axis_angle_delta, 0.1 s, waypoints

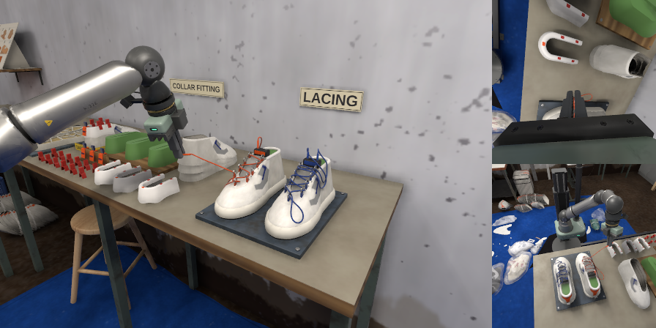R 557 183 136, 35 4 -94, 88 33 34, 3. Base. Camera 69 -349 374, 77 52 -36, 56 -83 0

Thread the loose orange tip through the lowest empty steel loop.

position: -1.4 3.9 1.0; rotation: 0.28 0.37 0.88 12.5; gripper: 0.0
base: 0.0 -0.1 0.0
